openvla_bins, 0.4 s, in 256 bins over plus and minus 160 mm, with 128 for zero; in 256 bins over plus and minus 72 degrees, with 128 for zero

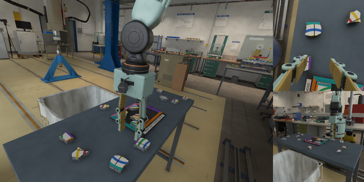R -27 153 502, -10 92 39, -83 -29 48, 69. Camera 1258, 9 -92 -37

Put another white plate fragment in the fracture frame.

108 158 71 128 124 126 99
